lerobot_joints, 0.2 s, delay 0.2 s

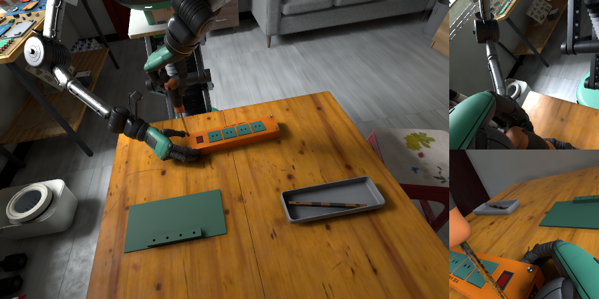R joints 40 35 -66 85 103 -18 4, 475 31 705, -24 80 -55, 96 27 -1, 68, tips 15 7 124, 24 91 125, 6 90 125, -10 43 56, -22 42 51. L joints 99 36 -98 92 127 -68 -79, 450 30 894, 2 -5 -100, 56 83 -3, 24, tips 15 -28 124, 23 -65 125, 6 -67 126, -10 -43 56, -21 -38 54. Torso joints 218. Base. Camera 969 127 1237, -64 1 -77, 13 99 -10
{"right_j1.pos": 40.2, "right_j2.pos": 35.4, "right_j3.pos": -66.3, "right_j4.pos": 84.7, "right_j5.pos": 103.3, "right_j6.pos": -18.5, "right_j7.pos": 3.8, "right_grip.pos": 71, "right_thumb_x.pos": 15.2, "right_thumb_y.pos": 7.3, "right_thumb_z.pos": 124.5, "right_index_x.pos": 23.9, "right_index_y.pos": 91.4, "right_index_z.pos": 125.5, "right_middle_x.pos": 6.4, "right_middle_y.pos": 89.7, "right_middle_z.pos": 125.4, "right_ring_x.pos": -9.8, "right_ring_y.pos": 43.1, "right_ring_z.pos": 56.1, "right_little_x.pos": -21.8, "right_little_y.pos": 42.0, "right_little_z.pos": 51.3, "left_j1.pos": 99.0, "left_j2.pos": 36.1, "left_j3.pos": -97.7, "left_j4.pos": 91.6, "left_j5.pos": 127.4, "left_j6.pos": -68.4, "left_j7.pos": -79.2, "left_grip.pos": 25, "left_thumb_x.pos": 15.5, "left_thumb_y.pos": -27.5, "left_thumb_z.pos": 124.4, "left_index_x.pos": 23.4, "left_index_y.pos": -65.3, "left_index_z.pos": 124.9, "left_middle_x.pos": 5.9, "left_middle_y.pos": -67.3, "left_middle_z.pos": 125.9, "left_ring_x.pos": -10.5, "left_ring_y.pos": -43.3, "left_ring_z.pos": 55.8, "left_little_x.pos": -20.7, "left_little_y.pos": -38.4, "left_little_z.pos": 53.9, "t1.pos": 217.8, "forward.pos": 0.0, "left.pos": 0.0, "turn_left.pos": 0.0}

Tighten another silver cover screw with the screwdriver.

{"right_j1.pos": 40.2, "right_j2.pos": 35.3, "right_j3.pos": -66.2, "right_j4.pos": 84.6, "right_j5.pos": 103.5, "right_j6.pos": -18.8, "right_j7.pos": 3.5, "right_grip.pos": 56, "right_thumb_x.pos": 16.9, "right_thumb_y.pos": 36.3, "right_thumb_z.pos": 120.5, "right_index_x.pos": 22.8, "right_index_y.pos": 75.6, "right_index_z.pos": 125.3, "right_middle_x.pos": 6.4, "right_middle_y.pos": 74.5, "right_middle_z.pos": 123.2, "right_ring_x.pos": -10.0, "right_ring_y.pos": 42.5, "right_ring_z.pos": 55.7, "right_little_x.pos": -21.4, "right_little_y.pos": 41.9, "right_little_z.pos": 51.3, "left_j1.pos": 98.5, "left_j2.pos": 18.6, "left_j3.pos": -98.0, "left_j4.pos": 71.3, "left_j5.pos": 128.1, "left_j6.pos": -97.9, "left_j7.pos": -117.7, "left_grip.pos": 9, "left_thumb_x.pos": 16.9, "left_thumb_y.pos": -54.4, "left_thumb_z.pos": 115.1, "left_index_x.pos": 21.6, "left_index_y.pos": -53.6, "left_index_z.pos": 120.9, "left_middle_x.pos": 5.7, "left_middle_y.pos": -52.2, "left_middle_z.pos": 119.9, "left_ring_x.pos": -10.6, "left_ring_y.pos": -43.4, "left_ring_z.pos": 55.5, "left_little_x.pos": -19.8, "left_little_y.pos": -38.4, "left_little_z.pos": 54.0, "t1.pos": 218.3, "forward.pos": 0.0, "left.pos": 0.0, "turn_left.pos": 0.0}
